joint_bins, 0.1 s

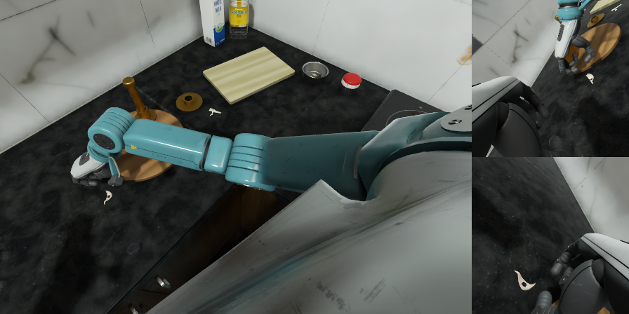R joints 45 -4 -44 65 -145 62 162, 523 70 39, 1 0 -100, 54 84 0, 14, tips 18 26 106, 18 67 107, 6 43 74. L joints 45 80 -71 133 25 -37 53, 395 257 121, 16 -7 -98, -88 43 -18, 18, tips 17 -24 106, 17 -70 108, 6 -44 74. Torso joints 362. Base. Head -37 57. Camera 106 -42 584, 43 -32 -84, -60 -80 0

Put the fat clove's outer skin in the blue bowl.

127 128 126 128 127 125 131 38 128 128 128 128 128 128 128 128 128 128 128 128 128 128 128 128 47 128 128 128 128 128 128 128 128 128 128 128 128 128 128 128
